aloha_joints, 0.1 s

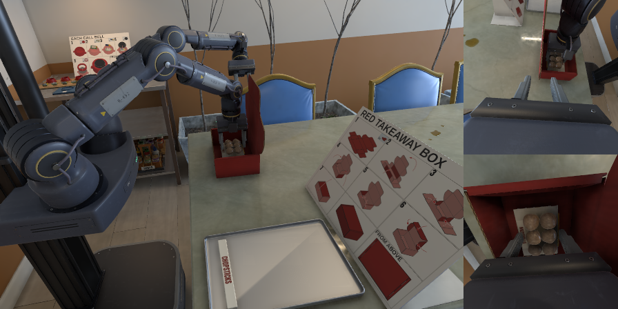R joints -39 78 -11 53 -6 60 -50, 529 147 45, 0 0 -100, 100 -2 0, 75. L joints 19 59 -17 32 -143 -103 65, 610 322 212, -3 -72 -69, -100 2 1, 40. Torso joints 495. Base. Camera 421 -770 571, 9 85 -52, 99 -14 -5
[0.323, 1.032, -0.292, 0.557, -2.492, -1.797, 1.129, 0.37, -0.685, 1.365, -0.190, 0.932, -0.106, 1.054, -0.866, 0.68, 0.495, 0.000, 0.000, 0.000]

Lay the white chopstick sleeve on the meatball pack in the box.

[0.323, 1.032, -0.292, 0.557, -2.492, -1.797, 1.129, 0.37, -0.685, 1.364, -0.190, 0.932, -0.106, 1.054, -0.866, 0.68, 0.495, 0.000, 0.000, 0.000]
